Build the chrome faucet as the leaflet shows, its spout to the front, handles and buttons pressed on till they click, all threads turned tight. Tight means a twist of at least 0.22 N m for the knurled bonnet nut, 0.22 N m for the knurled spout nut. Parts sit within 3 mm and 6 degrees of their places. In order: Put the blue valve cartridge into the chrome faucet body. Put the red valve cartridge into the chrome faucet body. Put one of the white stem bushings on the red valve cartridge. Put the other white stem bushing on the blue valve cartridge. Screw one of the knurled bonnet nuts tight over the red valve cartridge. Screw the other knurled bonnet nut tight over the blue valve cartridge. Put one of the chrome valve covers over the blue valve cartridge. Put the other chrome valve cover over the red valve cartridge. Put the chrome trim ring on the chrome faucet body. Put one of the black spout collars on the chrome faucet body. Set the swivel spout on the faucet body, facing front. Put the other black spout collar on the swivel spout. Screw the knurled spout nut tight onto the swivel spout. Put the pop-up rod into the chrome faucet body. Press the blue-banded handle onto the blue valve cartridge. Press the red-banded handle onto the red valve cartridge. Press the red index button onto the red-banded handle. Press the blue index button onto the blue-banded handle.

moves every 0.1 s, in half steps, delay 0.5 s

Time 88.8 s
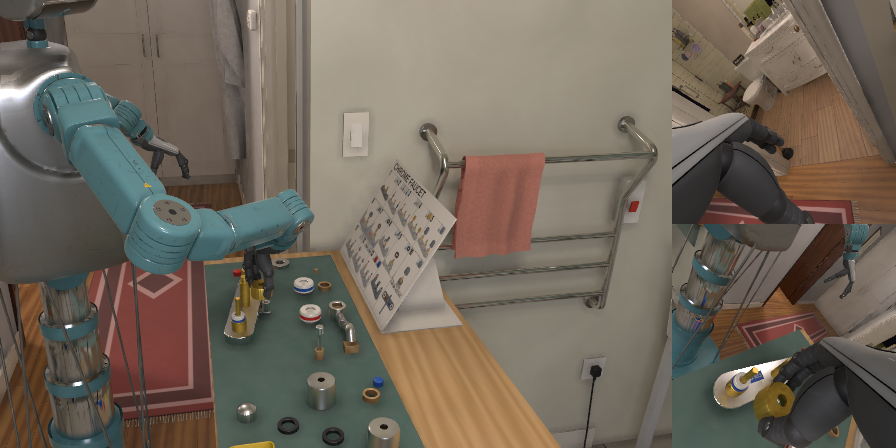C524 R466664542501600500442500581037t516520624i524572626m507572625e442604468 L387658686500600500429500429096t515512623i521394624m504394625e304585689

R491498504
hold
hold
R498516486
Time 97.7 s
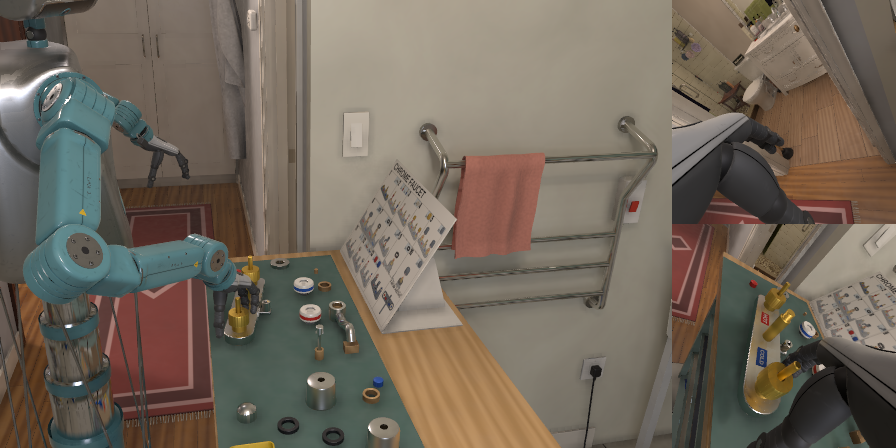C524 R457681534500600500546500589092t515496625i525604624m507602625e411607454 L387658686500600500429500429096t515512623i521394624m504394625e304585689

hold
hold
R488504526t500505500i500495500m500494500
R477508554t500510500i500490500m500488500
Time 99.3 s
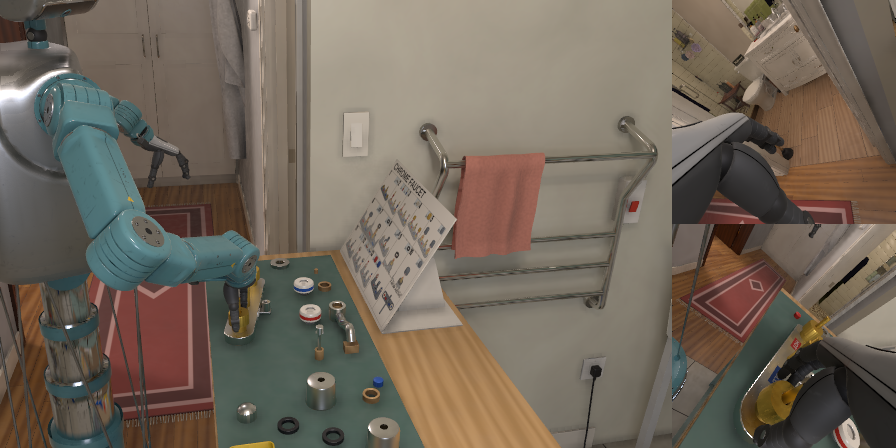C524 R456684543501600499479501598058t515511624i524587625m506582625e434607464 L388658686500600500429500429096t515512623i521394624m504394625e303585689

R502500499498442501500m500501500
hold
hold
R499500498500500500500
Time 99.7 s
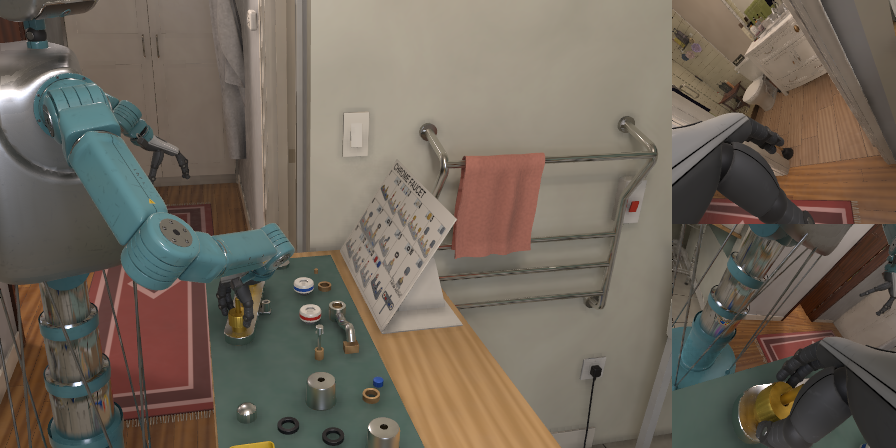C524 R455683543500600500421500561051t515515624i524582625m506580625e442614477 L387658686500600500429500429096t515512623i521394624m504394625e303585689

R500500500
hold
Rt500505500i500495500m500495500
R502500499
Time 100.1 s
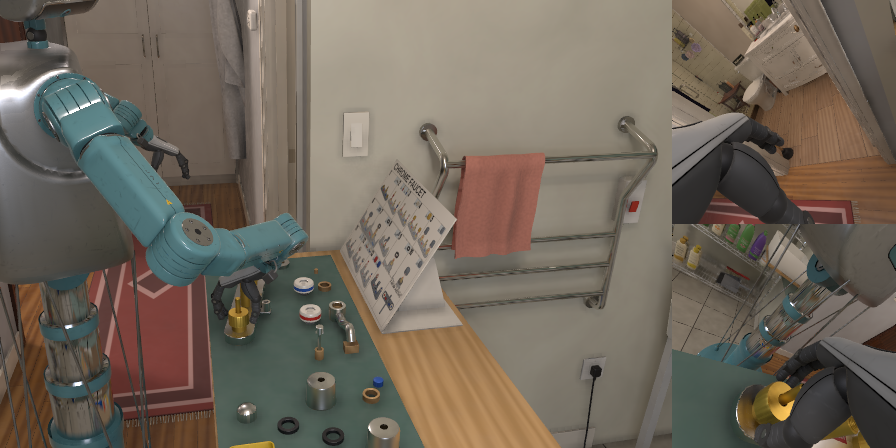C524 R456683543500600500405500530054t515512624i524582625m506581625e445616483 L387658686500600500429500429096t515512623i521394624m504394625e303585689

R502500501t500505500i500495500m500495500
Rt500504500i500495500m500495500
Rt500504500i500495500m500495500
Ri500496500m500495500
Rt500499500i500495500m500501500
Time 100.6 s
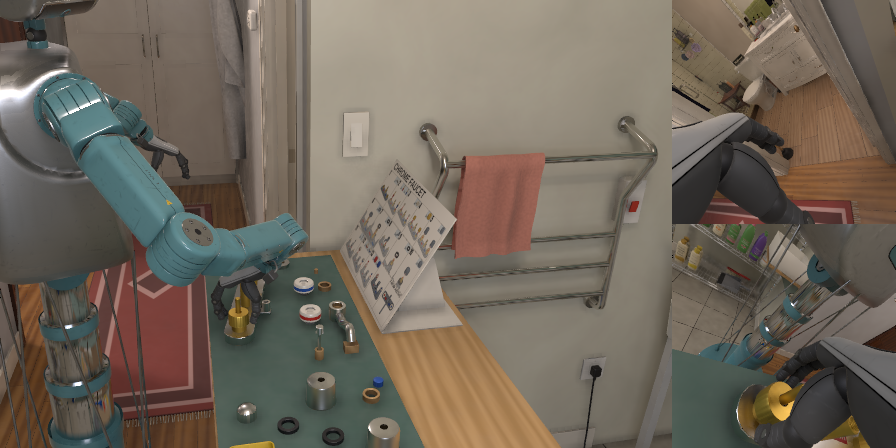C524 R456683543500600500405500530050t515514624i524579625m506579625e445616483 L387658686500600500429500429096t515512623i521394624m504394625e303585689

Rt500503500i500499500m500499500
Rt500507499i500498500m500497499
Rt501511498i499497499m500495498
Rt500507499i499498499m500497499
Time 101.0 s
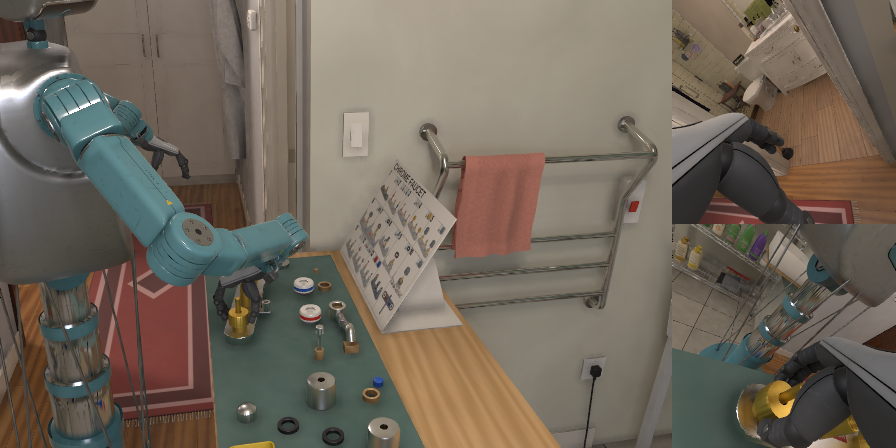C524 R456683544500600500405500530040t515518624i524573625m506573625e445616483 L387658686500600500429500429096t515512623i521394624m504394625e303585689

Rt500507499i499496499m500496499
R500500500500522500500
R500500500500562500500
R499500498499592498500
R499500498500602500500t501508499m500495499
R500500500500604500500t501509499i500495500
R502502499500604500500t502510499m500494499
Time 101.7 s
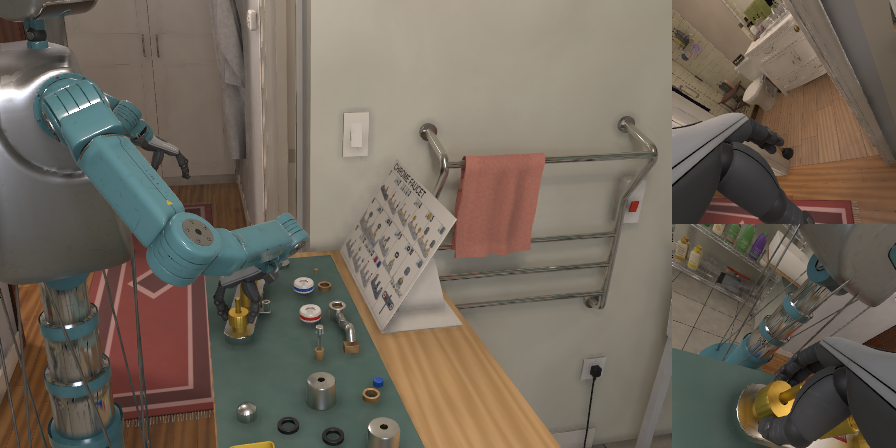C524 R456683544500600500406500535038t515520624i524573625m506573625e444616482 L387658686500600500429500429096t515512623i521394624m504394625e303585689

R500502500502604499500i499494499e453470448
R498500501502604499500e420514463
R497500503502604499500e381560481
R498500501499604498500
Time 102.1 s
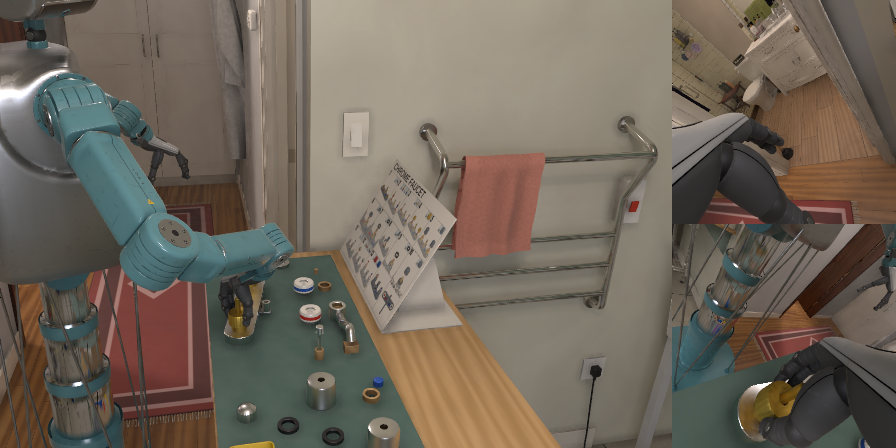C524 R456683543500600499451501587038t514520624i524573625m507573625e436610468 L387658686500600500429500429096t515512623i521394624m504394625e303585689

R500500500499606498500e333606547
R501500498499606498500t504511498i500496499
R501500498500584500500
R501500498498546501500
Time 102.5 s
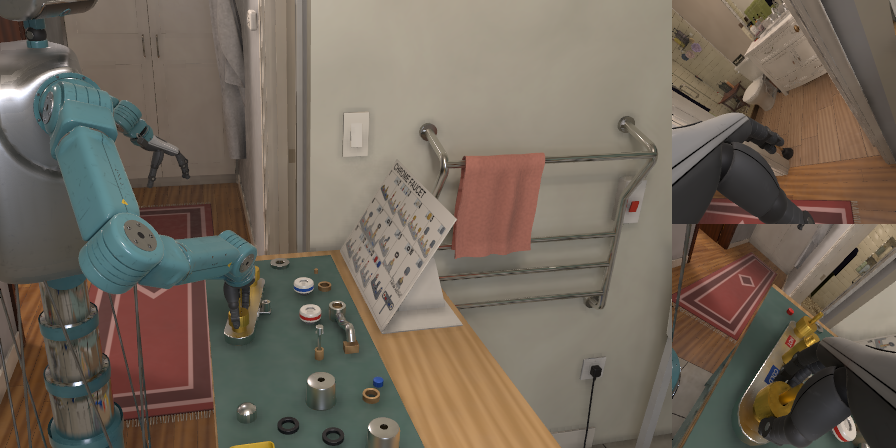C524 R456683544499600500522500597037t514519625i523571625m507572625e421612460 L387658686500600500429500429096t515512623i521394624m504394625e303585689

Rt507510498
hold
hold
Rt506514498i498493499m499493498
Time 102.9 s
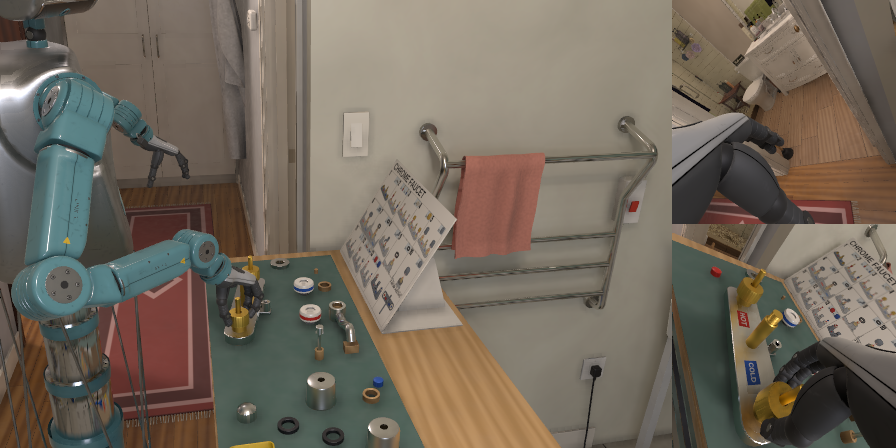C524 R456683544500600501579500561037t512520624i525572625m507573626e391631473 L387658686500600500429500429096t515512623i521394624m504394625e303585689

R498500501500506500500t507524494i498488497m499488496
R498500501500538500500t508532490i497484496m499484494
R498500501500572500500t508532490i497483496e426542598
R499500502500590500500t509533490i497483496m499484495e445538599
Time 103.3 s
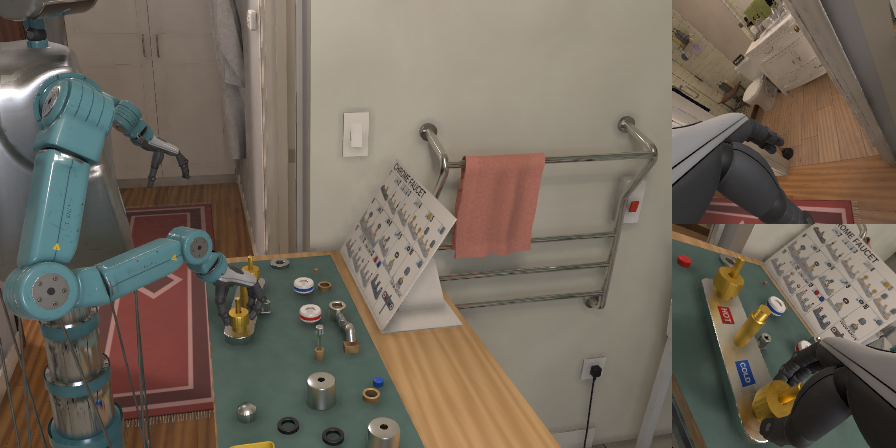C524 R456683543500600500583500556037t514520624i525573625m507573625e388632475 L387658686500600500429500429096t515512623i521394624m504394625e304585689

R501500502500588500500t512532490e480528575
R500500500500558500500t515533489m499483494e497516544
R501500496498526501500
Rt517533489
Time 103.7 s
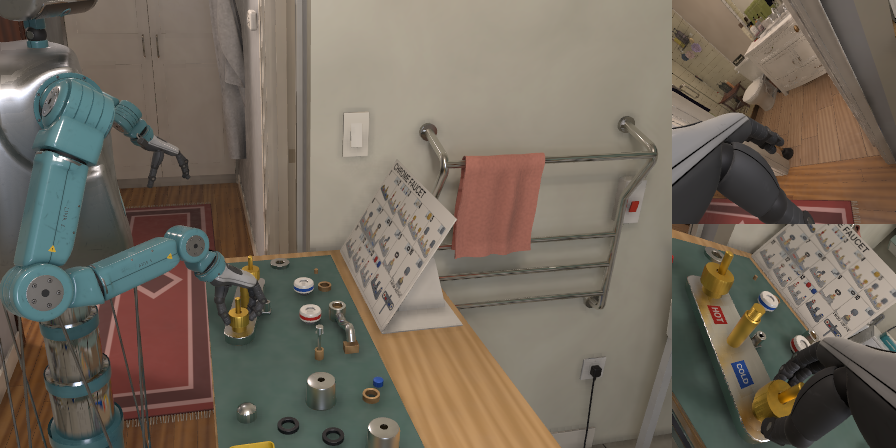C524 R456683543500600500594500534035t511522624i525572625m506572625e380637485 L387658686500600500429500429096t515512623i521394624m504394625e304585689

hold
hold
Rt510517496i498492498m499490497e505500495
R500498494t499500500i500499500m500499500
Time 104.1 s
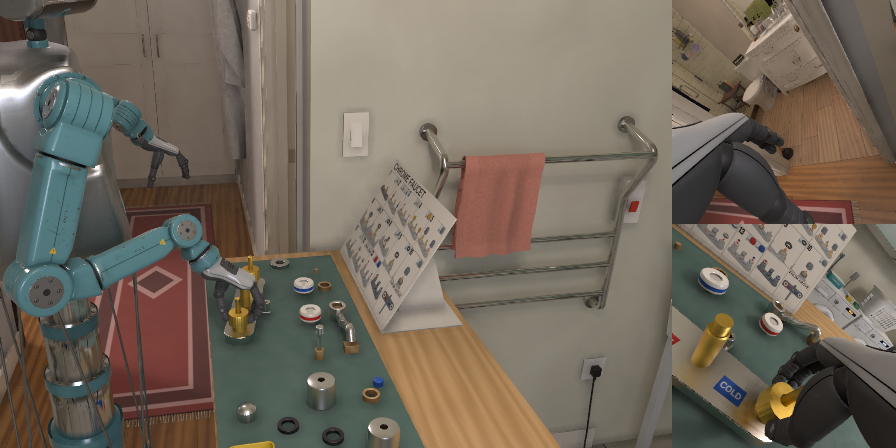C524 R456683544500600501600500495034t508522624i525570625m507573625e378640495 L387658686500600500429500429096t515512623i521394624m504394625e303585689

Rt500499500i500501500m500501500e507500494
Rt500499500i499502500m500502500
Rt500499500i499502500m500502500
R500496500t500498500i500502500m500503500
R505472495500498500500t503492500i499508500m500507500e518498483
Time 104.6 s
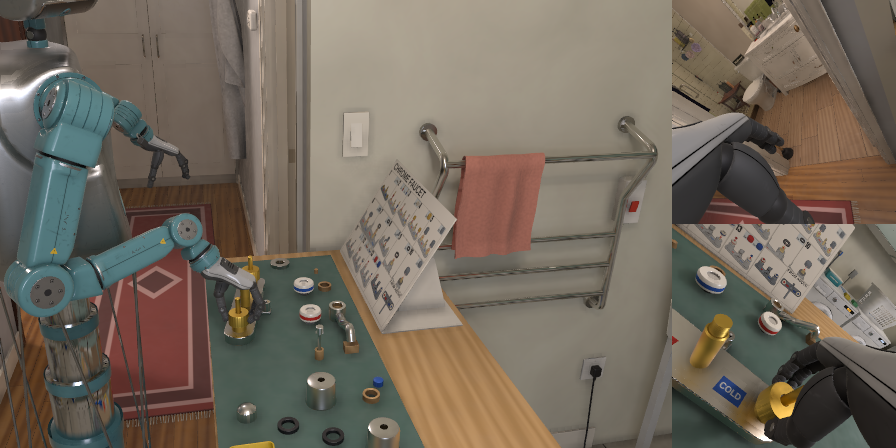C524 R456683544500600500600500495035t509521624i526570625m506573626e379640494 L387658686500600500429500429096t515512623i521394624m504394625e303585689

R514452484500494500500t505488500i499514500m500512500
R537460457500484500500t505488501i499513500m500512500e532486455
R559480431500474500500m500507500e542470429
R571492415500468500500t502497500e554454405
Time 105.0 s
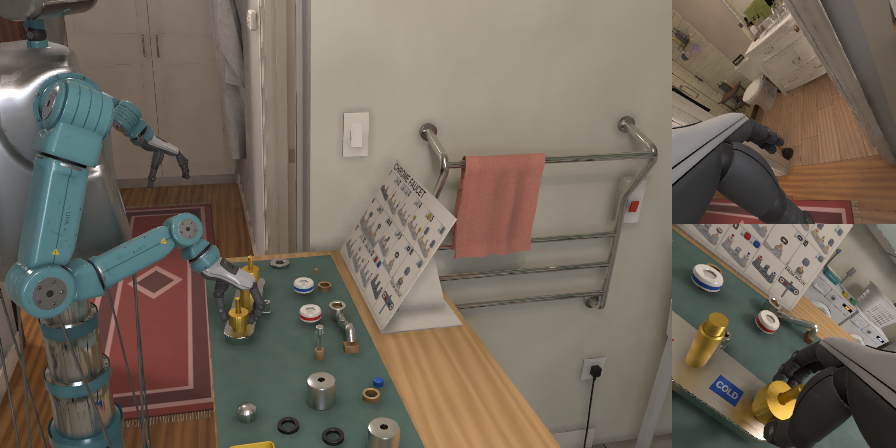C524 R456683543500600500600500493040t508519624i525574625m507575626e379640493 L387658686500600500429500429096t515512623i521394624m504394625e304585689

R576496410500466500500i499501500e559440400
R576498410500466500500i499500500e559430408
R574498413500466500500e559422418
R574500413500468500500e562418428
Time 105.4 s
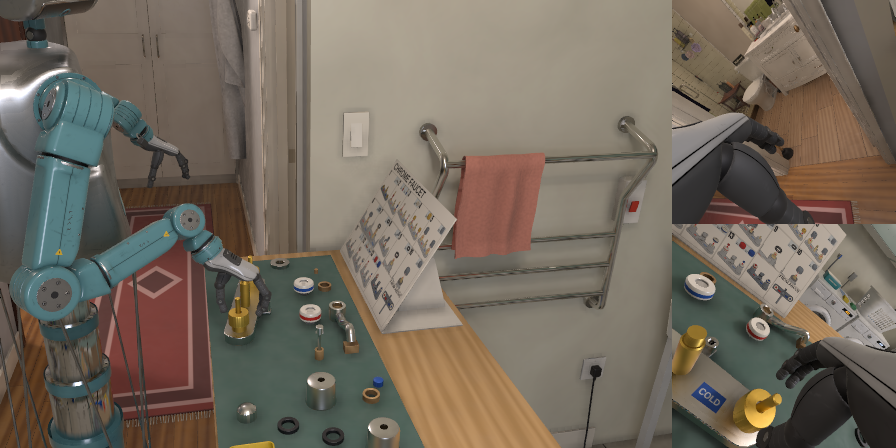C524 R461676537500600500600500501065t513507625i525587626m507588626e386637483 L387658686500600500429500429096t515512623i521394624m504394625e303585689

R576504412502468499500
R574506413502466499500
R571508415500468500500
R561506431500474500500
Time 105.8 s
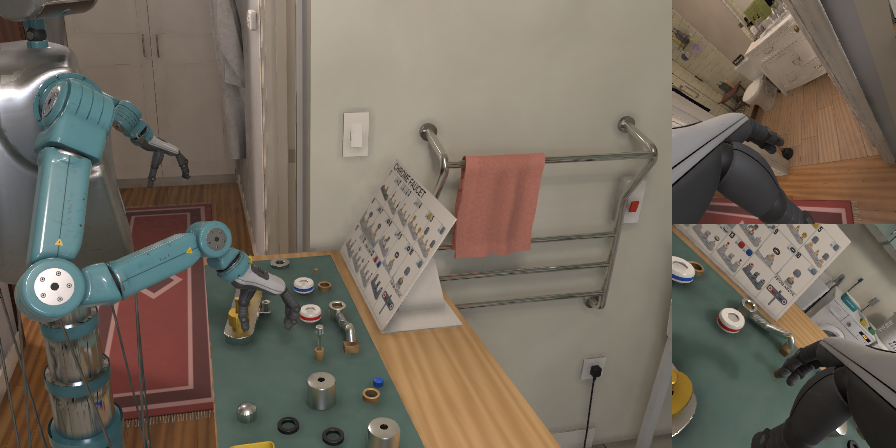C524 R477675519500600500597500525068t514505624i524589625m507588626e399623464 L387658686500600500429500429096t515512623i521394624m504394625e303585689

R547506449500482500500
R526504473499490498500
R508502490
hold
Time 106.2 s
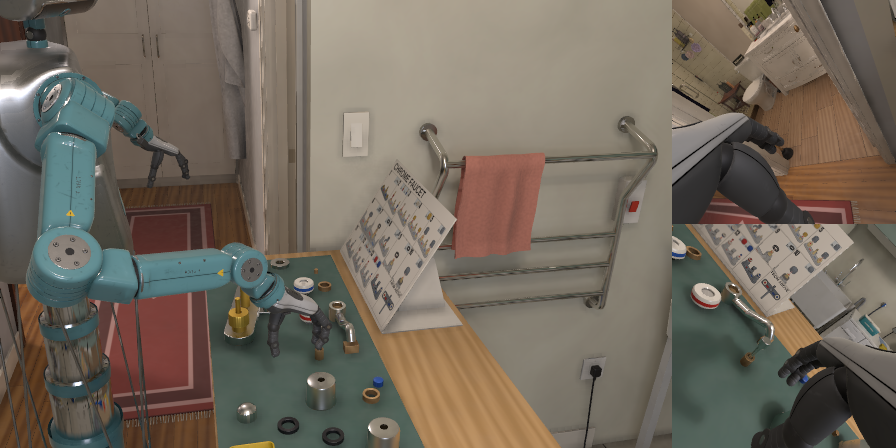C524 R493676500500600500588500548068t515505624i524588625m507588626e414604453 L387658686500600500429500429096t515512623i521394624m504394625e303585689

hold
hold
hold
R498516501
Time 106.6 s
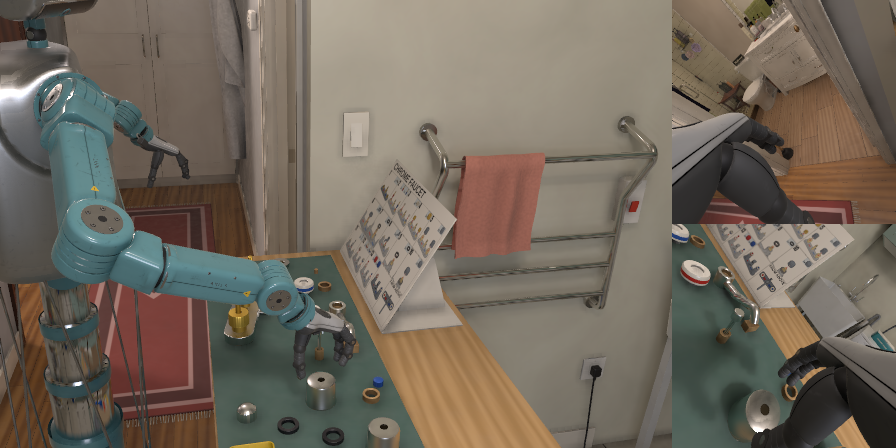C524 R501677491500600500582500557068t515505624i524588625m507588626e421600453 L387658686500600500429500429096t515512623i521394624m504394625e303585689

R498532501
R498540501
R500536500
R500530500
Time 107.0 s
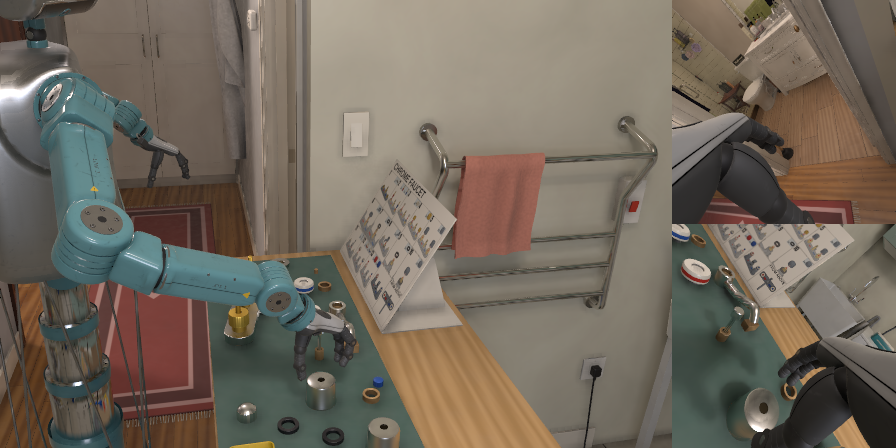C524 R501677491501600499582500557068t515505624i524588625m507588626e421600453 L387658686500600500429500429096t515512623i521394624m504394625e303585689

R498522501
R499512502
R500504500
hold
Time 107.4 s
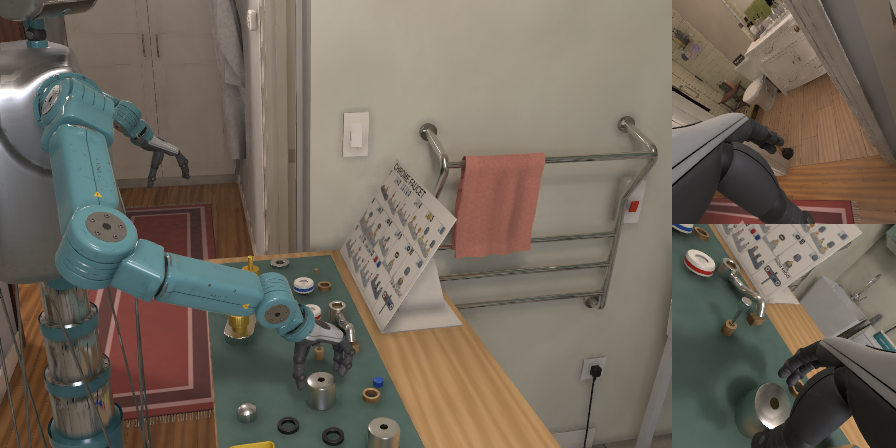C524 R500684491500600500582500557068t515505624i524588625m507588626e421604456 L387658686500600500429500429096t515512623i521394624m504394625e303585689

hold
R500500500
Rt501505500i500495500m500495499
hold
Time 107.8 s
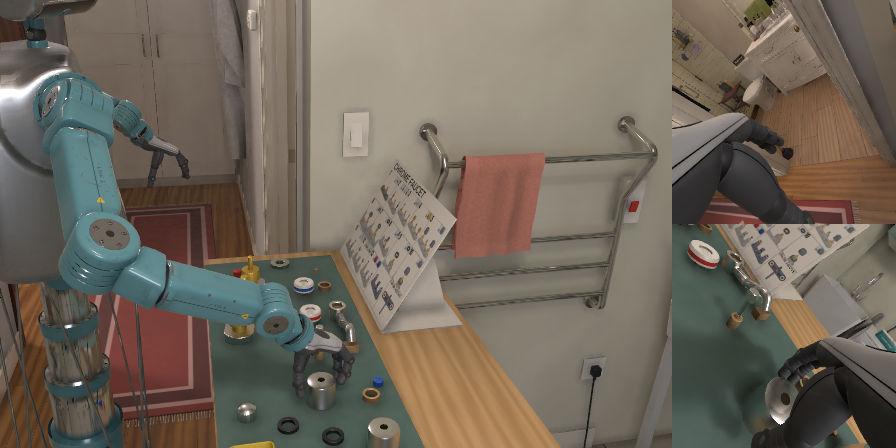C524 R500687491500600500582500557068t515505624i524588625m507588626e421606457 L387658686500600500429500429096t515512623i521394624m504394625e303585689

Rt500505500i500495500m500495500
Rt500505500i500495500m500495500
Rt500504500i500495500m500495500
Rt500504500i500495500m500495500
Rt500504500i500495500m500495500
Rt500499500i500495500m500501500
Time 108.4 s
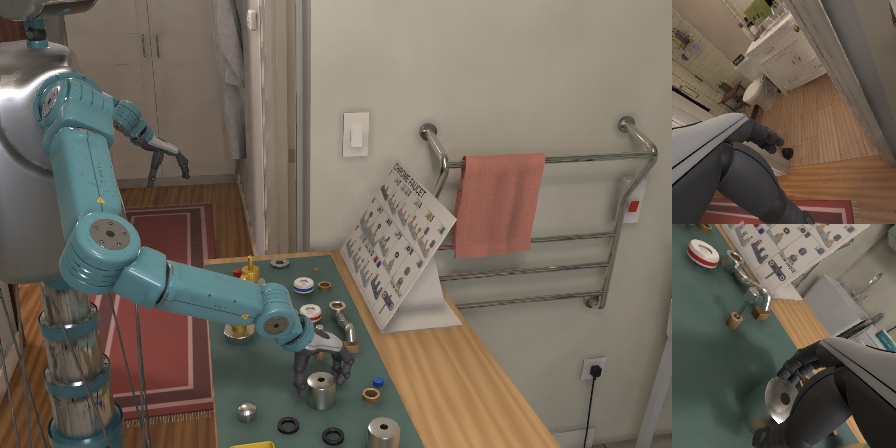C524 R500687491500600500582500557059t515510624i524584625m507584625e421606457 L387658686500600500429500429096t515512623i521394624m504394625e303585689

Rt500503500i500499500m500499500
Rt500509499i500498499m500497499
Rt501515498i500496499m500494498
Ri499495499
R500486500t501514499i499493500m500492499
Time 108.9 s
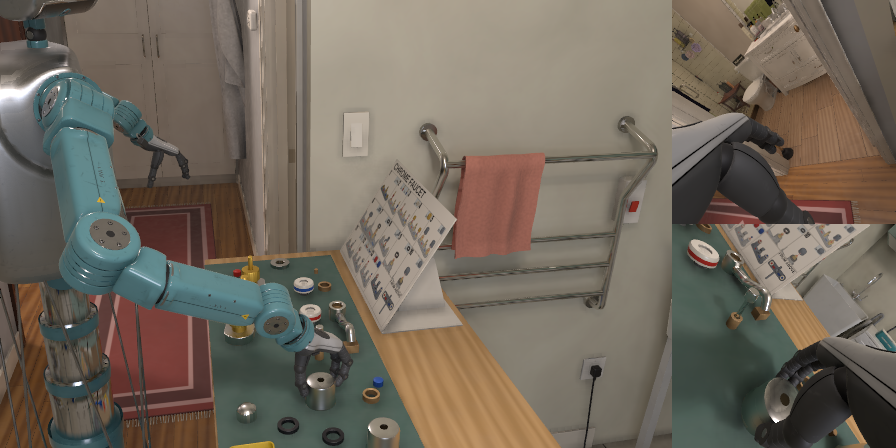C524 R500687491500600500582500557050t515513624i524578626m507579625e421606457 L387658686500600500429500429096t515512623i521394624m504394625e303585689

R500462500
R492442510500496500500
R480434528501486502500
R465438548501478502500
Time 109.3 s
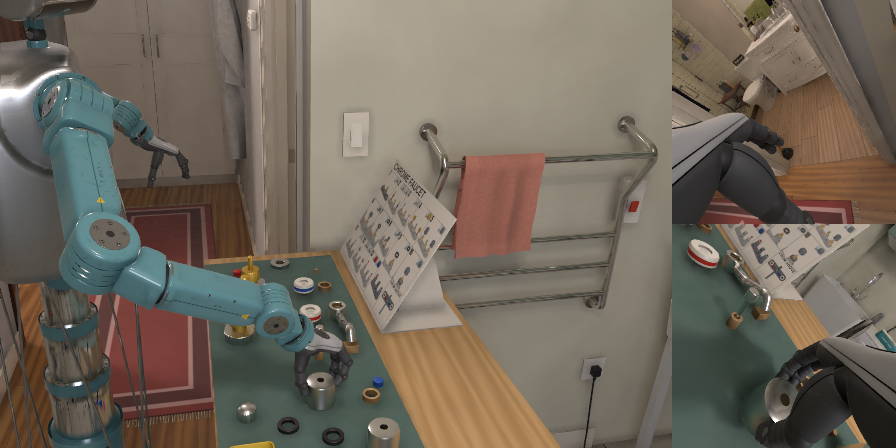C524 R500687491500600499582500557048t515515624i524578625m507579625e421606457 L387658686500600500429500429096t515512623i521394624m504394625e303585689

R451446566500470500500
R441456577500464500500
R441462581500462500500
R441466581502462501500
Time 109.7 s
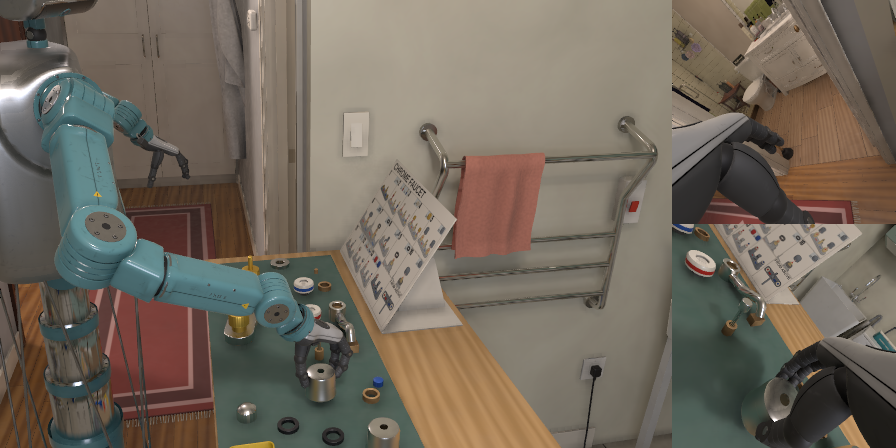C524 R499679493500600500581500559048t515515625i524577626m507578625e420599453 L387658686500600500429500429096t515512623i521394624m504394625e303585689

R441468581502462501500
R441470581501462502500e525480502
R439474582500462500500e536474505
R441478581500462500500
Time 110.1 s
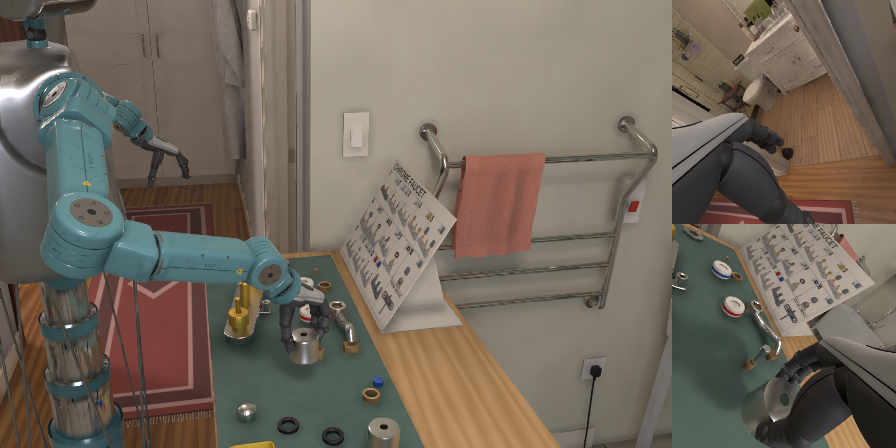C524 R489668507501600499565500576048t515515625i524577626m507578625e418596451 L387658686500600500429500429096t515512623i521394624m504394625e303585689

R441482581501464502500
R448484571502468501500
R459490556502474501500
R474494536500482500500
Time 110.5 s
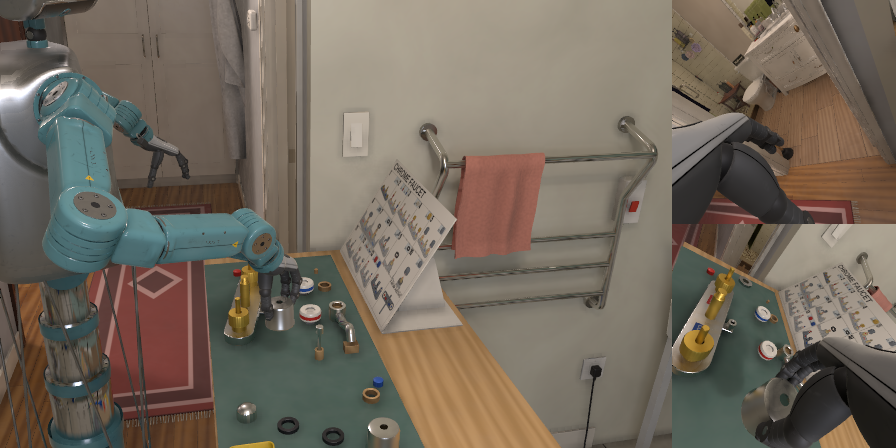C524 R477661524501600500542500591048t515515625i524577626m507578625e423592451 L387658686500600500429500429096t515512623i521394624m504394625e304585689

R489496515
hold
hold
hold
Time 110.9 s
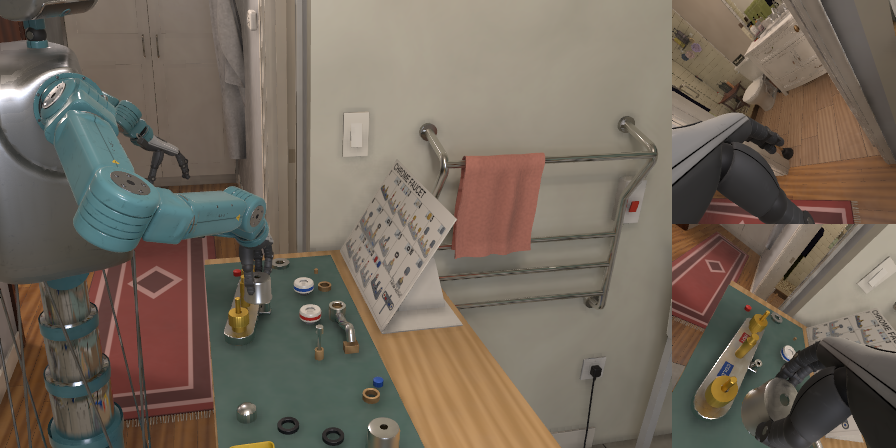C524 R465658539500600500519500598048t515515625i524577626m507578625e435584455 L387658686500600500429500429096t515512623i521394624m504394625e304585689

R480512503
R462524506
R464538503
R478550502
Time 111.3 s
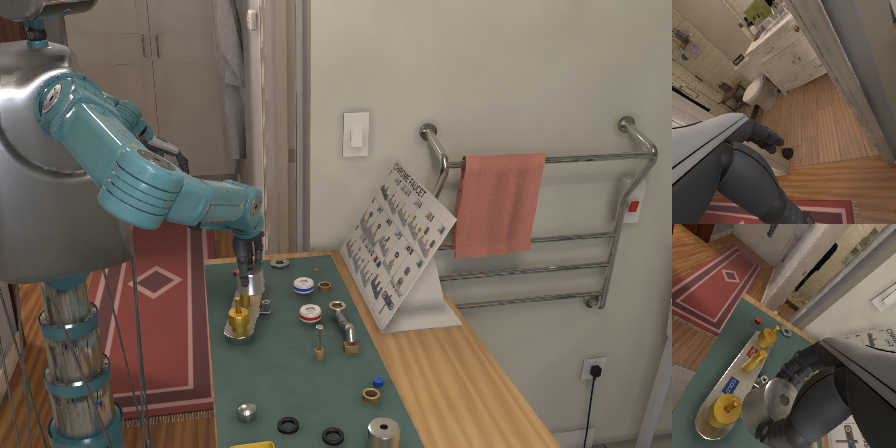C524 R462657543500600499513500599048t515515625i524577626m507578625e438581457 L387658686500600500429500429096t515512623i521394624m504394625e303585689

R490558503
R497558503
R500548500
R500532500
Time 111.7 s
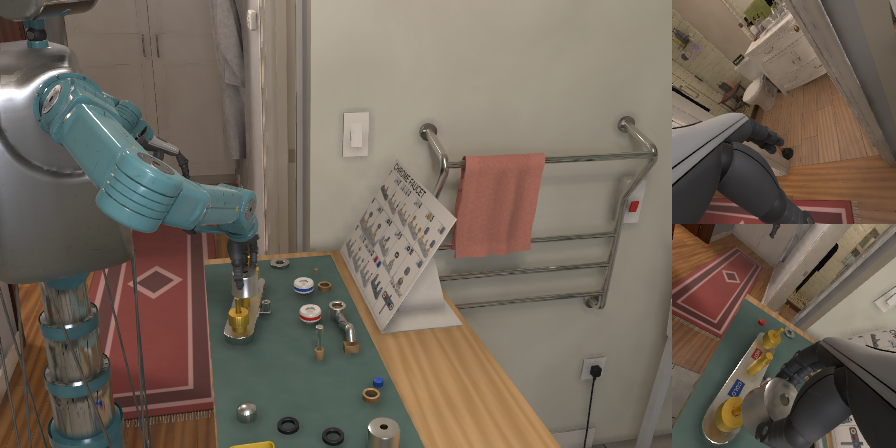C524 R458661543500600500513500599048t515515625i524577626m507578625e437584457 L387658686500600500429500429096t515512623i521394624m504394625e303585689

R500516500
hold
hold
hold
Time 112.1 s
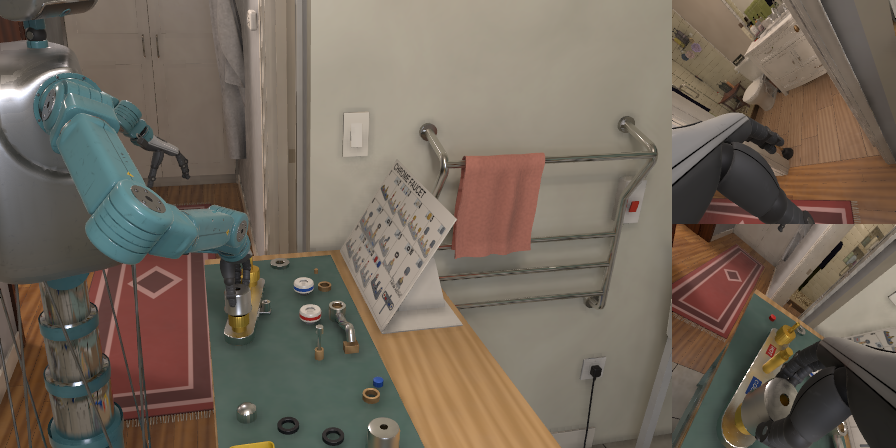C524 R456672544500600500513500599048t515515625i524577626m507578625e432597458 L387658686500600500429500429096t515512623i521394624m504394625e303585689

R500516500
R500532500
R500534500
R500524500
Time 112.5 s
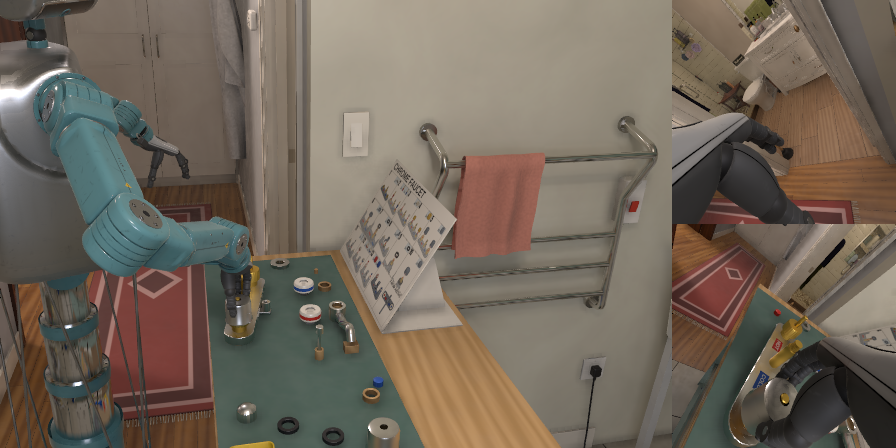C524 R456676543500600500513500599048t515515625i524577626m507578625e431599458 L387658686500600500429500429096t515512623i521394624m504394625e303585689

R500512500
hold
hold
Rt501510499i500495499m500495499
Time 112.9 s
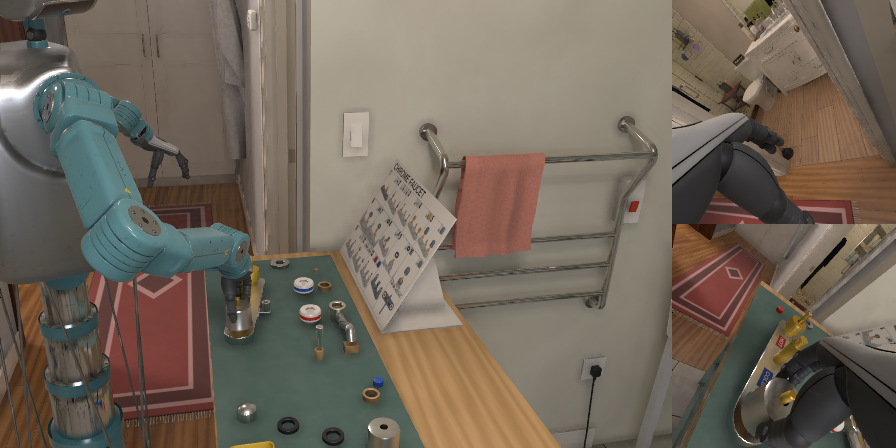C524 R456681544500600500513500599048t515515625i524577626m507578625e430603459 L387658686500600500429500429096t515512623i521394624m504394625e303585689

Rt500504500i500498500m500498500
Rt500499500i500501500m500501500
Rt500499500i500502500m500501500
Rt500498500i500502500m500502500
R500494500t500498500i500503500m500503500
R501472498t500495500i500506500m500506500
R506450492500502500500t500493500i500509500m500508500
R517454479500514500500
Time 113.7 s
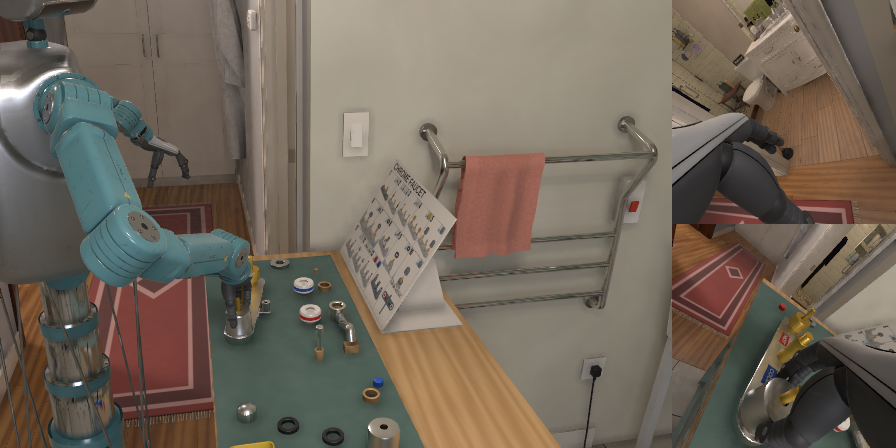C524 R456682544500600500513500599051t515513625i524579626m507580626e429604459 L387658686500600500429500429096t515512623i521394624m504394625e303585689

R528470466500528500500e499450480
R538482457502536499500e486462479
R543488452502540499500e472482480
R545492449500540500500e460502481
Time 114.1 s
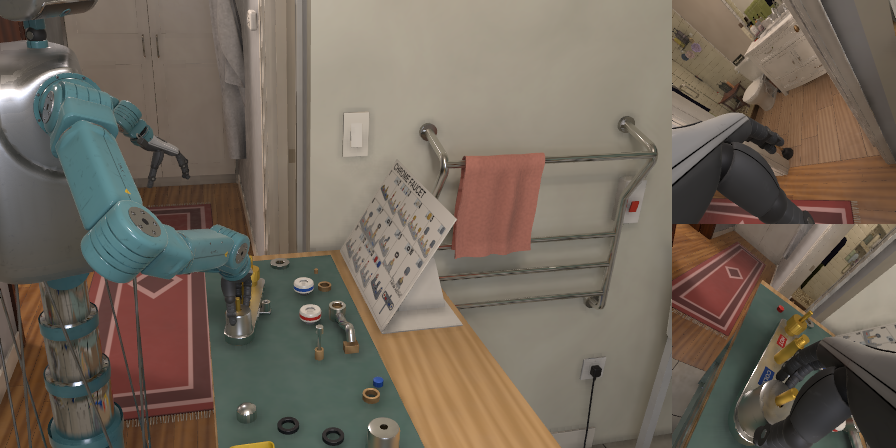C524 R456677543501600500514500599062t515508625i524585626m507585626e431599458 L387658686500600500429500429096t515512623i521394624m504394625e303585689

R544492447498540501500
R544494447500540500500
R544494447500538500500
R544496447500538500500
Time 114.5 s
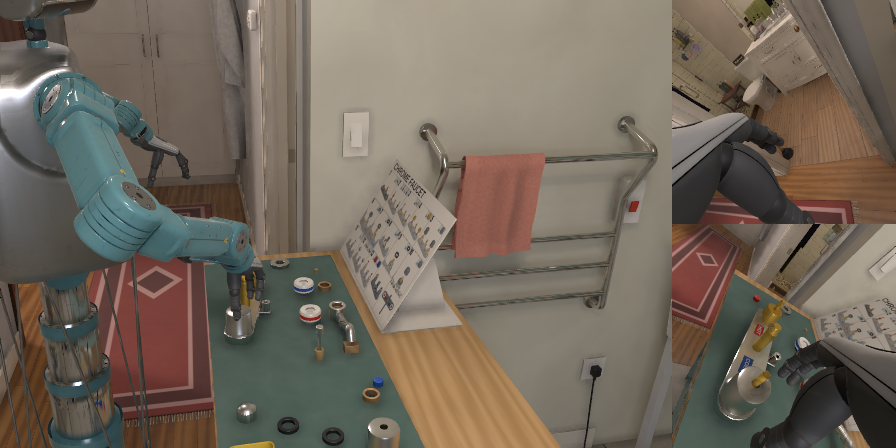C524 R463672535500600501537499593069t515505625i524589626m507589626e429591454 L387658686500600500429500429096t515512623i521394624m504394625e303585689

R544496447498540499500
R543498450498540499500
R545498449500540500500
R545500449500538500500
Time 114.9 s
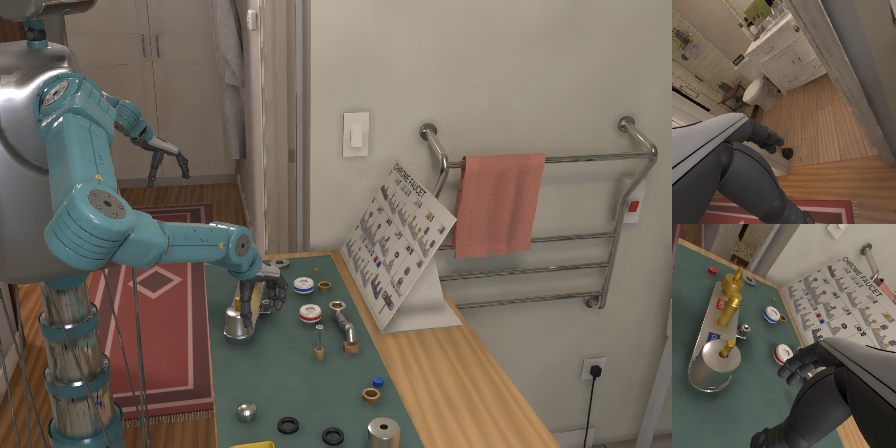C524 R473670524500600501561500579069t515505625i524589626m507589626e419594451 L387658686500600500429500429096t515512623i521394624m504394625e303585689

R544500447500538500500
R543500450499540498500
R545500449499540498500
R545502449498540501500
